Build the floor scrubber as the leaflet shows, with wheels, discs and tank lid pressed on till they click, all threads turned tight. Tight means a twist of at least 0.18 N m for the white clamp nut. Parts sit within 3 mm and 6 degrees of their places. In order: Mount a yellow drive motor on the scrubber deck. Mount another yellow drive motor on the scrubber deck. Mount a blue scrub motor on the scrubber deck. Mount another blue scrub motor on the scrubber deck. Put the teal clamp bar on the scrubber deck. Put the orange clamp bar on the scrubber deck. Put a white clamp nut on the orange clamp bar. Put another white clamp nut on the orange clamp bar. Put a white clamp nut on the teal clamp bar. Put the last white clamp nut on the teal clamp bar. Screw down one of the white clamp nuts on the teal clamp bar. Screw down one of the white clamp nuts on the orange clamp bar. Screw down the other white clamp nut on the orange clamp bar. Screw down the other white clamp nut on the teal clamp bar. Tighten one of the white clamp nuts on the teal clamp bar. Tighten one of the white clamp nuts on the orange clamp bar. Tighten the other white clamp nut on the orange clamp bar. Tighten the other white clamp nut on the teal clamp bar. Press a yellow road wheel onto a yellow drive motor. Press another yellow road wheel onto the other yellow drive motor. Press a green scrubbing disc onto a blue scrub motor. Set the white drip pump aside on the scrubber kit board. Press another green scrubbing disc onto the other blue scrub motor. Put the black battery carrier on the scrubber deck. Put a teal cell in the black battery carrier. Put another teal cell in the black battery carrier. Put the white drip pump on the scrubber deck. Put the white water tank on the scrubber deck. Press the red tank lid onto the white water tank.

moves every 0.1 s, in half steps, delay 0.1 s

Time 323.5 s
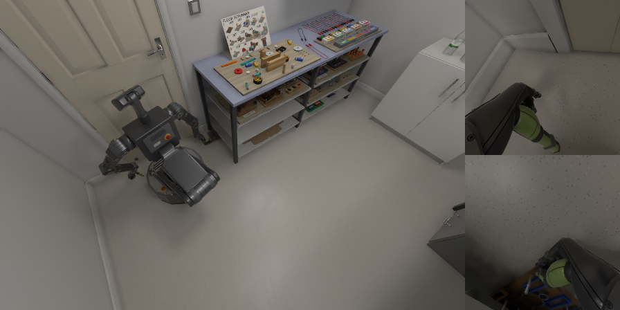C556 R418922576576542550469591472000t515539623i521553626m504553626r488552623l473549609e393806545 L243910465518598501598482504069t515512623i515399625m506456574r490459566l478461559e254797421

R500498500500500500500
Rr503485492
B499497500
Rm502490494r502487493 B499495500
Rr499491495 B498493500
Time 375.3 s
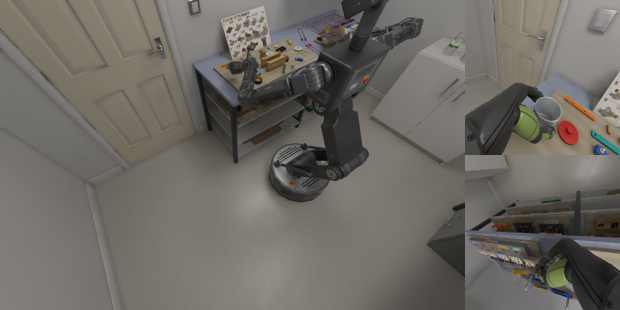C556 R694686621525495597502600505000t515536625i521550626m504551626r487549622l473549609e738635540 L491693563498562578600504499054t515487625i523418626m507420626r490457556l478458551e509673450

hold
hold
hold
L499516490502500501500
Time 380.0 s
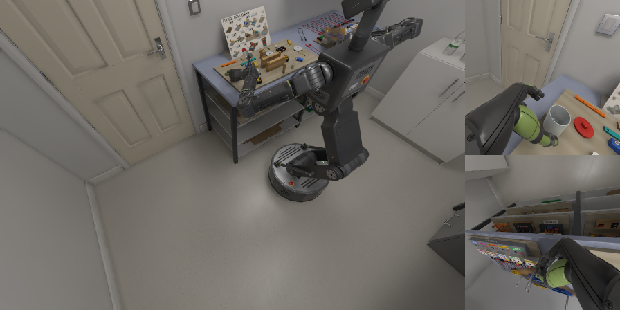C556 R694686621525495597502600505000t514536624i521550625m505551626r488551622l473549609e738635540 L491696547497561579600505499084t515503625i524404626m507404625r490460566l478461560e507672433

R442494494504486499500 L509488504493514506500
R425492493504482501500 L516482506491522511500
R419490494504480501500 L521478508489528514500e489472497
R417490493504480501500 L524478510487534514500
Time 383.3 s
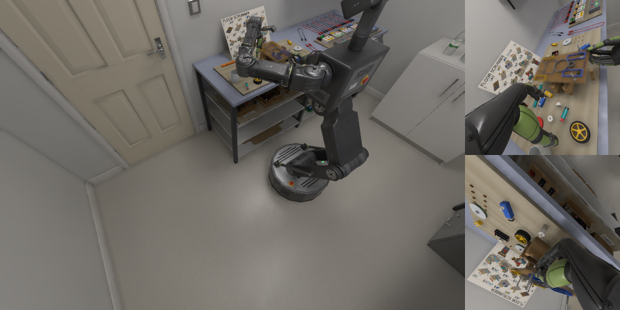C556 R595691587443483580489599512000t515536624i521550625m505551626r488551622l473549609e692673566 L531667563501600500478501402084t515503625i524404626m507404625r490460566l478461560e506637469

R502498499
hold
L502498499
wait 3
R503508503501498502500
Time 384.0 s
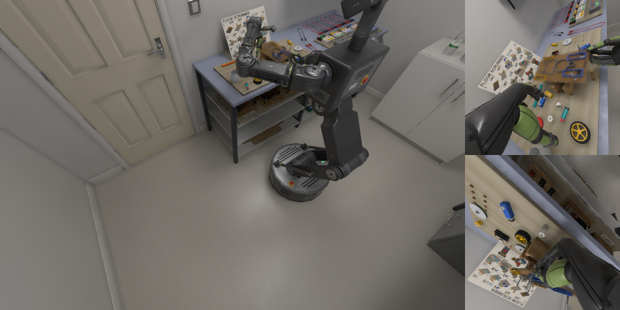C556 R595691587443484580489599512000t515536624i521550625m505551626r488551622l473549609e693673566 L531667564501600500478501402084t515503625i524404626m507404625r490460566l478461560e506637469

R504518507
R504520505501498504500 L501498498
R503518503
R502516501501498502500
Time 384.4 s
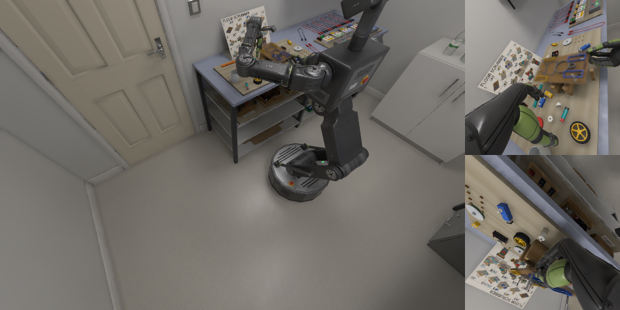C556 R595695589442483580487598512000t515536624i521550625m505551626r488551622l473549609e694674565 L531667564501600500478501402084t515503625i524404626m507404625r490460566l478461560e506637469

R502518499t510552464m500491495r501492496
R501516498
R501512498
R499506498
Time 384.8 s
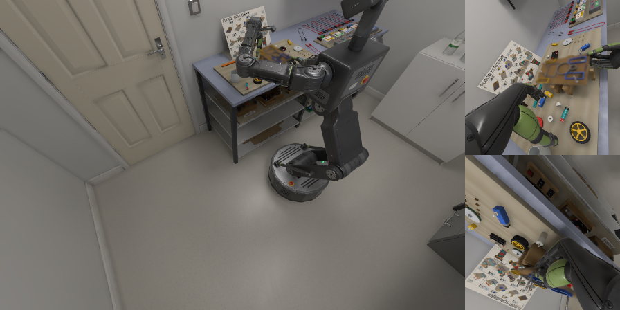C556 R595699589442483579487598512000t515536625i521550625m505551626r488551622l473549609e695675564 L531667564501600500478501402084t515503625i524404626m507404625r490460566l478461560e506637469

hold
hold
hold
R502498499
R500502500
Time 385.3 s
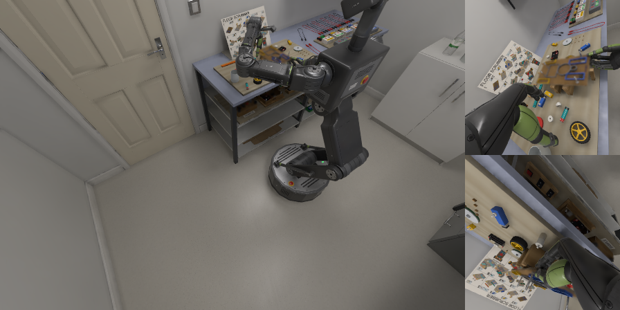C556 R595700589441483579487598512000t515536625i521550625m505551626r488551622l473549609e695676564 L531667564501600500478501402084t515503625i524404626m507404625r490460566l478461560e506637469

hold
R499500498
hold
R501500498
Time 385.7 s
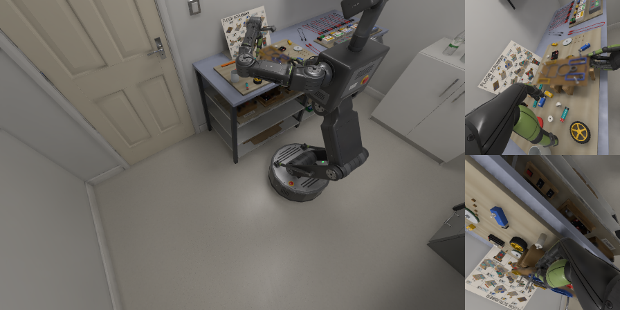C556 R595701589441483579487598512000t515536625i521550626m505551626r488551622l473549609e695676564 L531667564501600500478501402084t515503625i524404626m507404625r490460566l478461560e506637469

R501502498
R501504498
R499502498
R499502498
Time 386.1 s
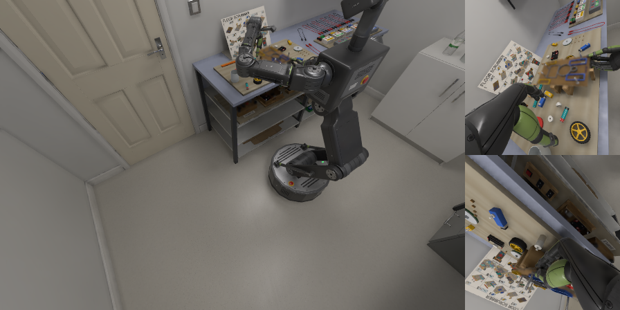C556 R595702589441483579487598512000t515536625i521550626m505551626r488551622l473549609e695676564 L531667564501600500478501402084t515503625i524404626m507404625r490460566l478461560e506637469

R501502498
R501504498
hold
hold
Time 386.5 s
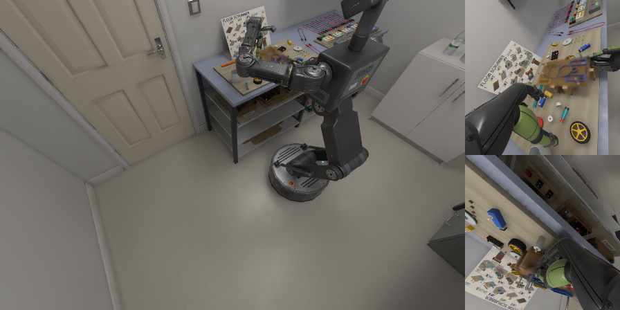C556 R595703589442483579487598512000t515536625i521550625m505551626r488551622l473549609e695677563 L531667564501600500478501402084t515503625i524404626m507404625r490460566l478461560e506637469

R501498498500502500500
hold
hold
R500498500
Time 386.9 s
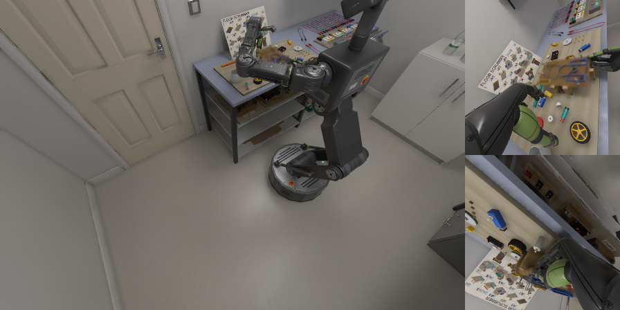C556 R595703589442483580488599512000t515536625i521550625m505551626r488551622l473549609e695677563 L531667564501600500478501402084t515503625i524404626m507404625r490460566l478461560e506637469

Rt504531487i498480490m500495498r501497499
R502496499t501500500i500499500m500499500r500499500
Rt500498500i500502500m500502500r500502500l500502500
Rt500497500i500504500m500504500r500504500l500504500
R499496498t500493499i500514500m500513500r500511500l500513500
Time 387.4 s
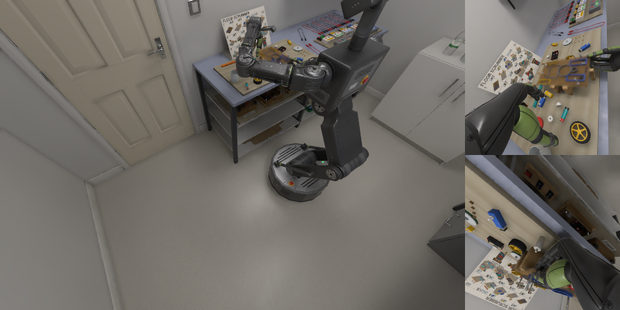C556 R595703589442483580488598512005t515532625i521552626m505552626r488552622l473550609e695677564 L531667564501600500478501402084t515503625i524404626m507404625r490460566l478461560e506637469

Rt500489499i500520499m500516500r500514499l499518500
Rt500494499i500514499m499511499r500510499l500514500
Rt500499500i500505500r500507500l500509500
Ri500499500r500503500
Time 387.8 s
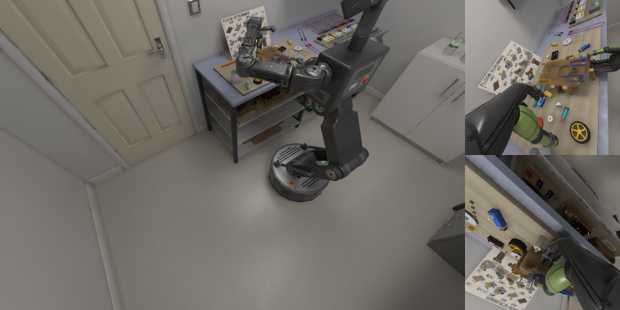C556 R595703589442483580487598512029t515524624i521569625m505567625r488565621l472567609e695677564 L531667564501600500478501402084t515503625i524404626m507404625r490460566l478461560e506637469

hold
Ri500499500
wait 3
R506498492
R510496485
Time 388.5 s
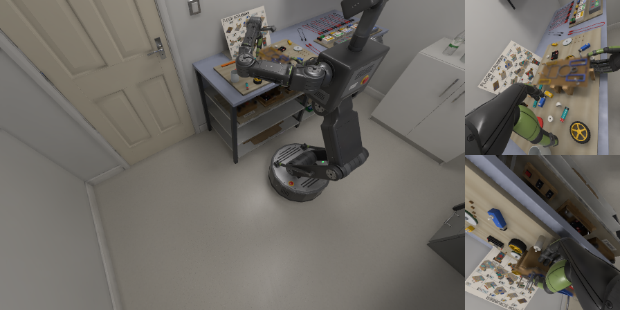C556 R595703589442483580487598512027t515526625i521568625m504568625r488568621l472570610e695677564 L531667564501600500478501402084t515503625i524404626m507404625r490460566l478461560e506637469

R513496480
R513498480e506496500
R516498477
R517494472
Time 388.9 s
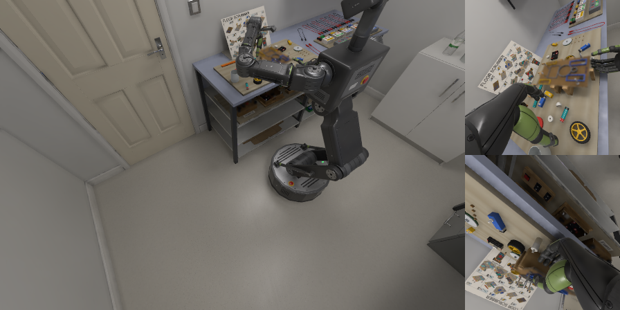C556 R598703585442483580487598512027t515526625i521568625m504568625r488568621l472570610e696677563 L531667564501600500478501402084t515503625i524404626m507404625r490460566l478461560e506637469

R523494464
R528494459
R528492459
R523492464
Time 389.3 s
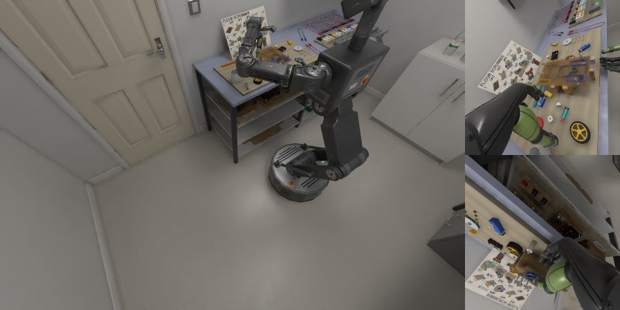C556 R603702577442483580487598512027t515526625i521568625m504568625r488568621l472570610e699677562 L531667564501600500478501402084t515503625i524404626m507404625r490460566l478461560e506637469

R513494480502500499500
hold
hold
hold
R501498498
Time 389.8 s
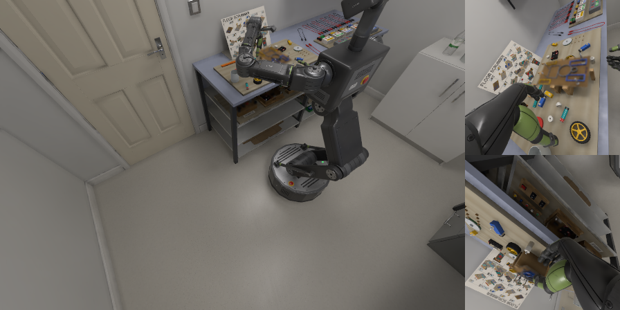C556 R605701574442483580488598513027t515526625i521568625m504568625r488568621l472570610e701678560 L531667564501600500478501402084t515503625i524404626m507404625r490460566l478461560e506637469

hold
R512488507t500488500i500512500m500512500r500513500l500512500
R534470525t500476500i500524500m500523501r500520501l499523498
R552456541t500467499i500532500m500529501r500531500l500529494
R562448547t500473498i500523499m500527500r500526500l500521493
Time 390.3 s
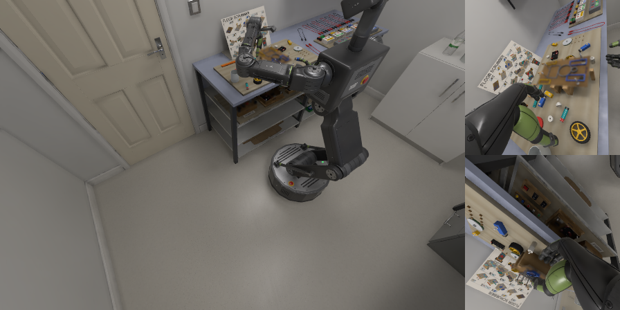C556 R608698577442483580488598513050t515515625i521580626m504579625r488579622l472583610e705674560 L531667564501600500478501402084t515503625i524404626m507404625r490460566l478461560e506637469

R565442550i500513498r500517499l501511495
R565440552i500505499r500507499l500504498
R558444556495508504500i500503499
R548454563484522511500
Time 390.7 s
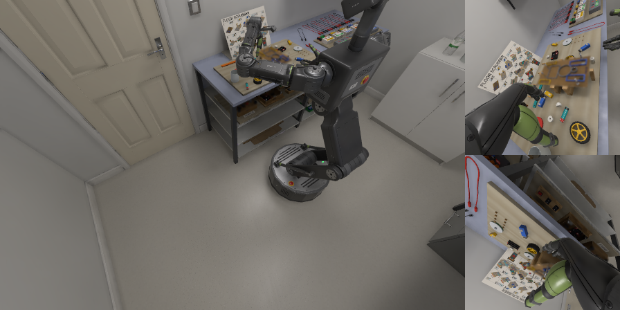C556 R622687588442483579488598513096t515488623i521605624m504606626r487606622l472603603e722656556 L531667564501600500478501402084t515503625i524404626m507404625r490460566l478461560e506637469

R536476575476534517500
R530502583471544521500
R527518580467548524500
R523518570466548527500
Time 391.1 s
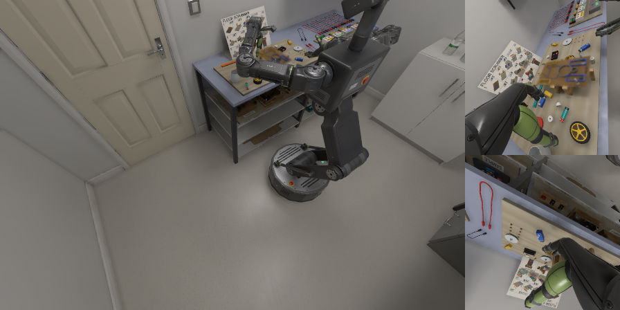C556 R632683604463492593478598500096t515488623i521602625m504606625r487606622l472604602e725650555 L531667564501600500478501402084t515503625i524404626m507404625r490460566l478461560e506637469

R516514556467544528500
R512510547465544529500
R507506538465544531500
R503500532466544533500e471502521
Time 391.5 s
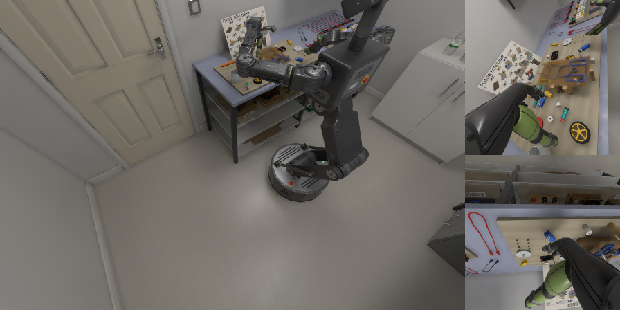C556 R637688618496513599456589487096t515488623i521602625m504606625r487606622l472604602e720652559 L531667564501600500478500402084t515503625i524404626m507404625r490460566l478461560e506637469

R499498525466542533500
R494494521464540533500
R488492516464540533500
R482486511464540533500
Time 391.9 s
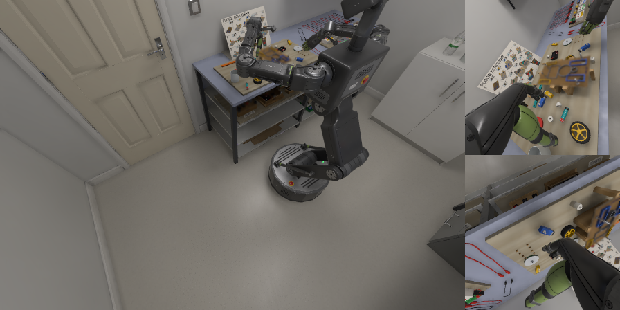C556 R638689624520541589431570483096t515488623i521602625m504606625r487606622l472604602e714653563 L531667564501600500478501402084t515503625i524404626m507404625r490460566l478461560e506637469

R479482506464538533500
R476478503462538534500
R472472498460538535500
R467466495460536535500
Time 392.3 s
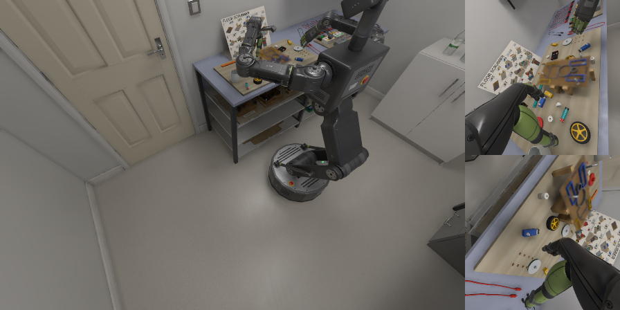C556 R634687626529570565412546490096t515488623i521602625m504606625r487606622l472604602e707654567 L531667564501600500478501402084t515503625i524404626m507404625r490460566l478461560e506637469

R462458492460532535500
R459452489458532533500
R459448487458530533500
R458444485458528533500
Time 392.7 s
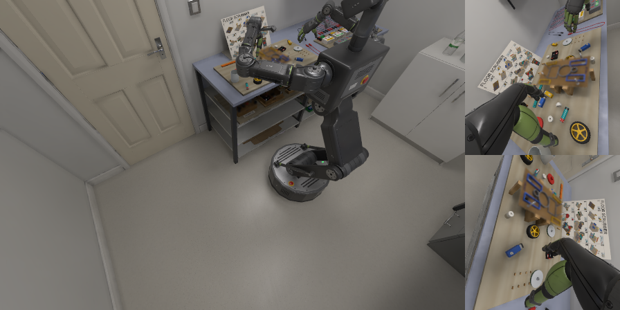C556 R626680623520592533402520504096t515488623i521602625m504606625r487606622l472604602e699653571 L531667564501600500478501402084t515503625i524404626m507404625r490460566l478461560e506637469

R463448486462524528500
R471460488471518521500
R485474492483510513500
R494488495493504506500
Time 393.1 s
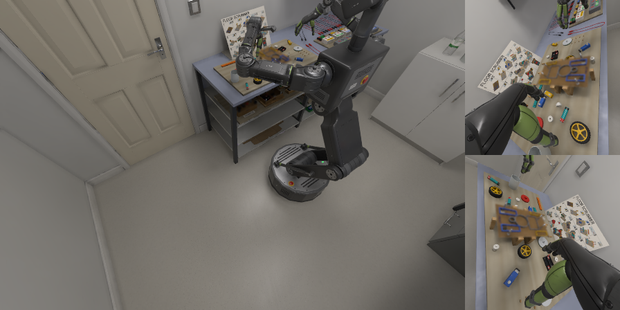C556 R617670620503600503402502519096t515488623i521602625m504606625r487606622l472604602e693652573 L531667564501600500478501402084t515503625i524404626m507404625r490460566l478461560e506637469

hold
hold
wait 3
R501498496
hold
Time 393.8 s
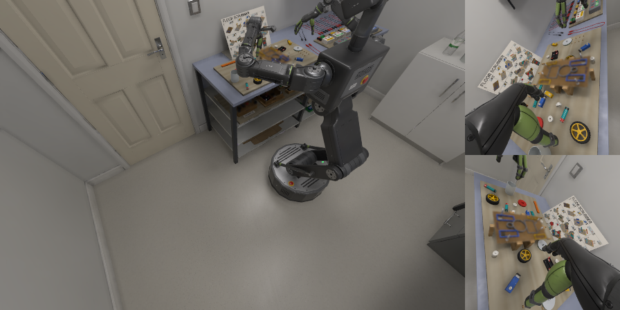C556 R616669620500600500402500520096t515488623i521602625m504606625r487606622l472604602e692652574 L531667564501600500478501402084t515503625i524404626m507404625r490460566l478461560e506637469

hold
hold
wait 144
B503497500
B512489500
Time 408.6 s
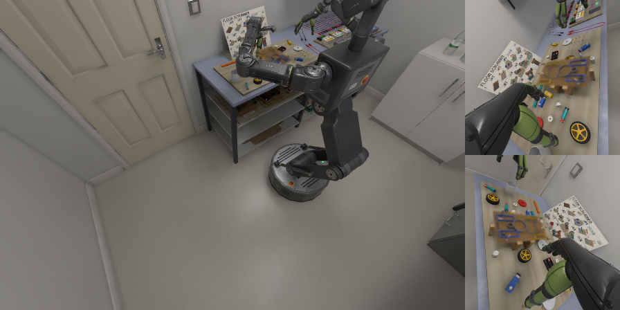C556 R616669619500600500402500520096t515488623i521602625m504606625r487606622l472604602e693652573 L531667564501600500478501402084t515503625i524404626m507404625r490460566l478461560e506637469

B523478500
L503502510498500501500 B533469500
B539463500
B541461500
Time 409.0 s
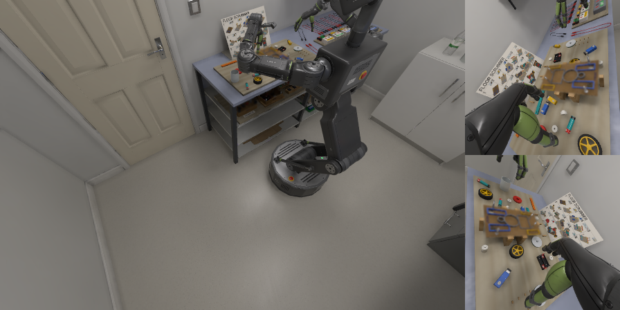C556 R619669633500600500402500520096t515488623i521602625m504606625r487606622l472604602e694652585 L533667577501600501478501402084t515503625i524404626m507404625r490460566l478461560e508637481

B538463500
B531470500
B521480500
R497490484 B510491500
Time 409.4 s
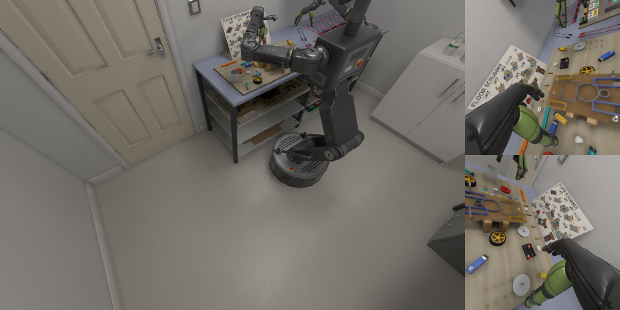C556 R623670656500600499402500520096t515488623i521602625m504606625r487606622l472604602e699652607 L538668601500600499478500402084t515503625i524404626m507404625r490460566l478461560e512637503

hold
hold
hold
hold
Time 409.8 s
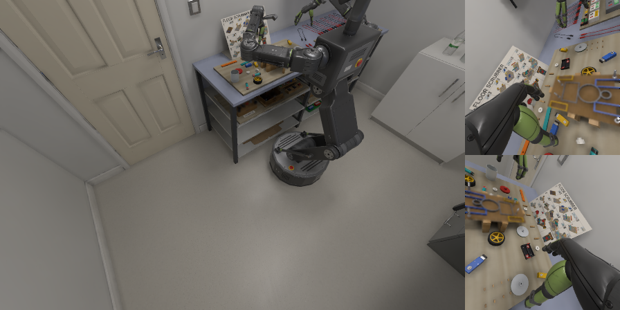C556 R623668655500600501402500520096t515488623i521602625m504606625r487606622l472604602e700652611 L537667599501600501478501402084t515503625i524404626m507404625r490460566l478461560e512637505

hold
hold
hold
hold
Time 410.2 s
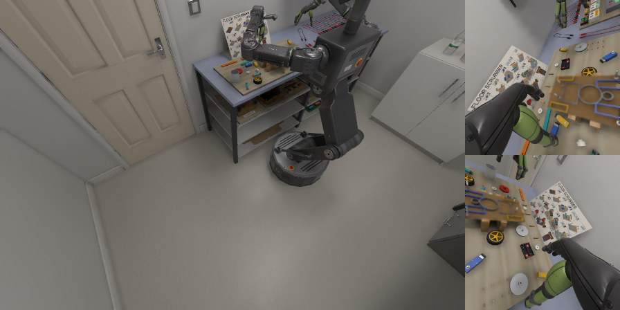C556 R623669657500600500402500520096t515488623i521602625m504606625r487606622l472604602e699652611 L537667601500600500478500402084t515503625i524404626m507404625r490460566l478461560e513637506

hold
hold
hold
hold
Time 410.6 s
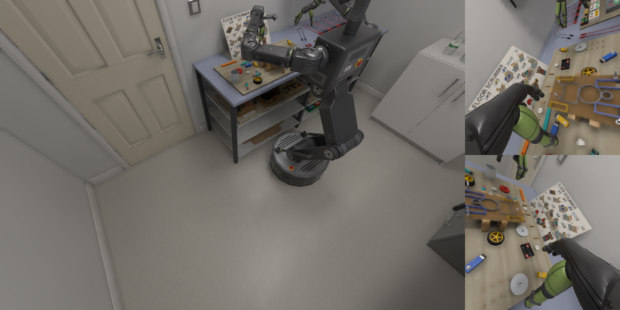C556 R623669657500600500402500520096t515488623i521602625m504606625r487606622l472604602e699652611 L537667601500600500478500402084t515503625i524404626m507404625r490460566l478461560e513637506

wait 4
Rm500499500
Ri498504499m500486500r500494501l500499500
Ri496504499m500460489r500468498l502482506
Ri495502499m501445466r502439474l505452500
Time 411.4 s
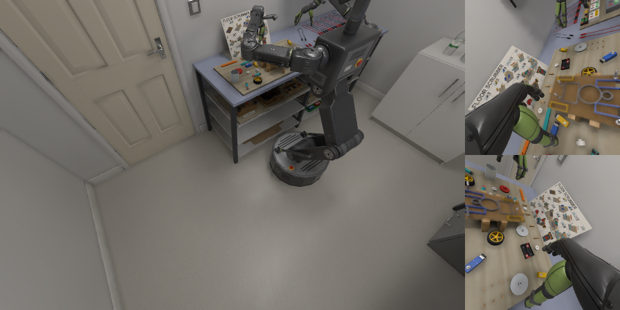C556 R623669657500600500402500520096t515488623i520603625m504602626r488605622l472604603e699652611 L537667601500600500478500402084t515503625i524404626m507404625r490460566l478461560e513637506

Rm502456453r502446453l507439474
Rm502480463r504472450l505458452
Rm501495483r502494471l503485462
Rm500499494r500499490
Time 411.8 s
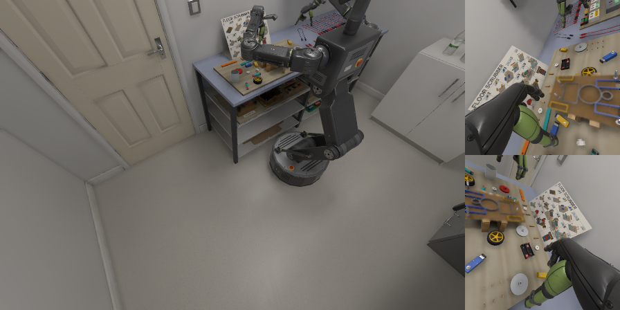C556 R623669657500600500402500520072t515488623i516605624m506544580r490541577l478538579e699652611 L537667601500600500478500402084t515503625i524404626m507404625r490460566l478461560e513637506

Rr500500498l500502495
R497506505500508500500t500510501i499490501m500500499r500500498l500501496
R493522519500524500500i499489501
R487540535500542500500t500508501i500493501r500500499
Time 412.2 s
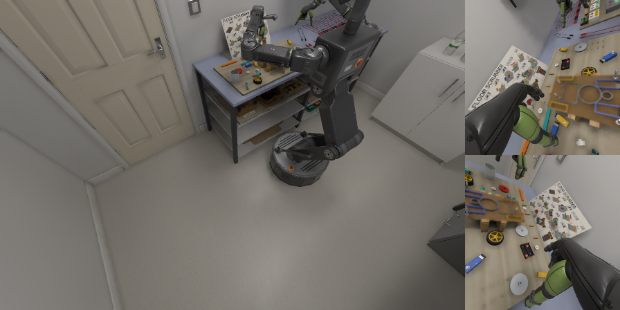C556 R623670657500600500403500522068t515490624i515602625m506543574r490540567l478539561e699653611 L537667601500600500478500402084t515503625i524404626m507404625r490460566l478461560e513637506

R482554547502556499500t500505501i500496501
R478560554502564499500t500502500i500499500
R479564556502566499500
R479564558502568501500
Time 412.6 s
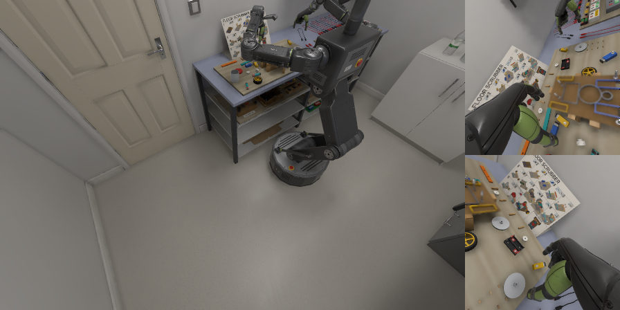C556 R619681667501600500418501557054t515500625i515593626m506544574r490540566l478539559e696656611 L537667601500600500478500402084t515503625i524404626m507404625r490460566l478461560e513637506

R479562556502568501500
R479562556502568499500
R481560556502564499500
R481558549502558499500
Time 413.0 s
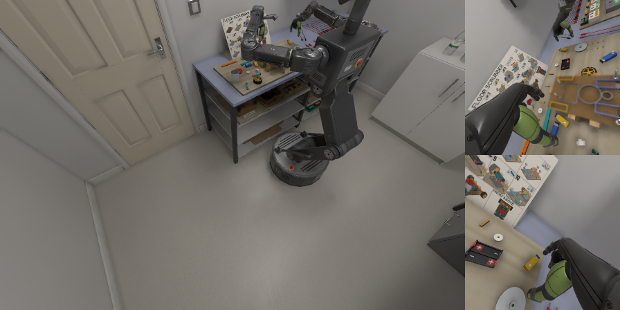C556 R615695680500600499456501590054t515499624i515594625m506544574r490540566l478539559e685661611 L537667601500600500478500402084t515503625i524404626m507404625r490460566l478461560e513637506

R486554537502546499500
R492542523502530499500
R496520509502514499500
hold
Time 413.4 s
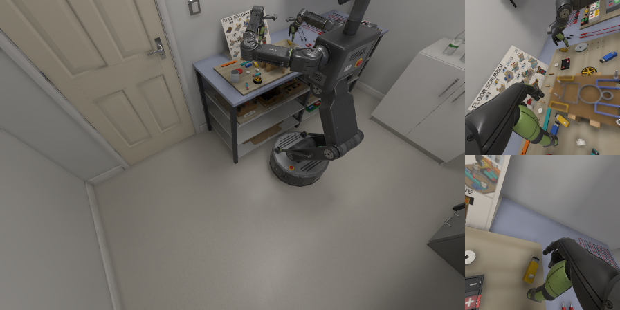C556 R612708689500600499488501599054t515499624i515594625m506544574r490540566l478539559e671663611 L537667601500600500478500402084t515503625i524404626m507404625r490460566l478461560e513637506

hold
hold
hold
R499508498502496499500
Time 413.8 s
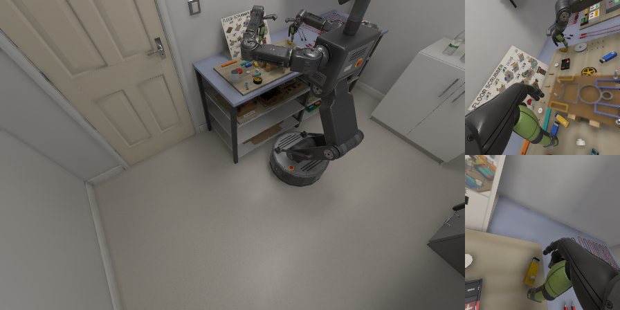C556 R612708689500600500490500600054t515499624i515594625m506544574r490540566l478539559e670663611 L537667601500600500478500402084t515503625i524404626m507404625r490460566l478461560e513637506

R498518499502490501500
R498524499500490500500
R499522498
R499520496500498500500
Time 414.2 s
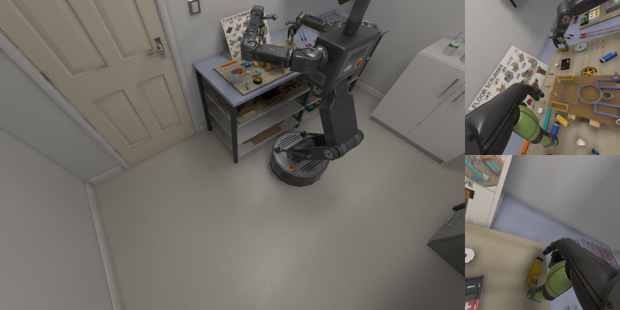C556 R611712690500600500485500599054t515499624i515594625m506544574r490540566l478539559e670664610 L537667601500600500478500402084t515503625i524404626m507404625r490460566l478461560e513637506

R499518496
L501498498
R501500498
hold
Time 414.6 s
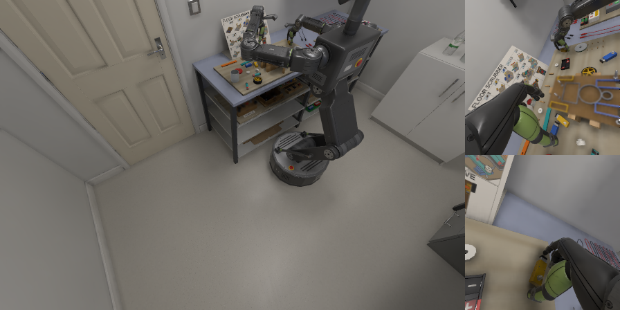C556 R611716690500600500484500599054t515499624i515594625m506544574r490540566l478539559e669666610 L537667601500600500478500402084t515503625i524404626m507404625r490460566l478461560e513637506

hold
R501498498t500507500i500494500
Rt500513500i500488500
Rt500512500i500488500
Rt500505500i500495500m500500499
Rt500510500i501490500m500500497r500500498l501500498
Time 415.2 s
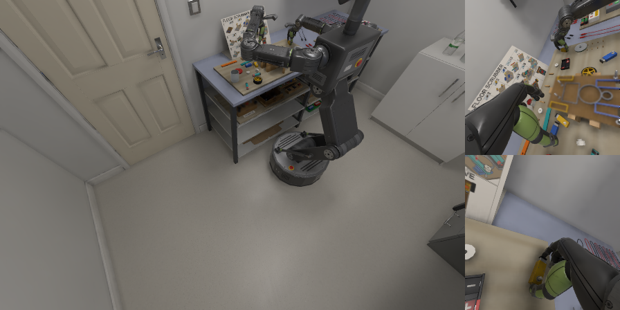C556 R611716690500600500484500599042t515508624i515585625m506544574r490540566l478539559e669666610 L537667601500600500478500402084t515503625i524404626m507404625r490460566l478461560e513637506

Rt501517499i502484499r500500497
Rt501517499i502483499m500500497r500500497l501501497
Rt501519498i501482498m500500497r500500497
Rm500500497r500500497l501500498
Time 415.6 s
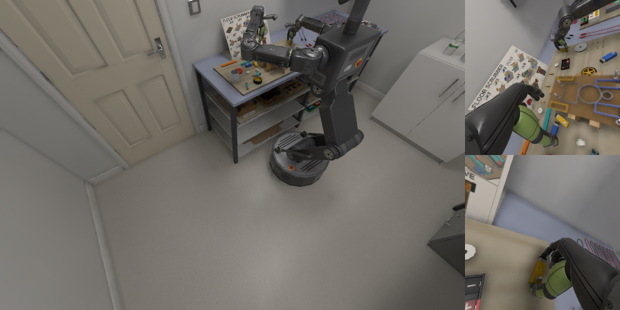C556 R611716690500600500484500599040t515509624i516584625m506544571r490540563l479540557e669666610 L537667601500600500478500402084t515503625i524404626m507404625r490460566l478461560e513637506

Rm500500497r500500497l500500498
Rm500500497r500500497l500500498
R501492496500498500500
R497472488500488500500m500500497r500501497l500501498
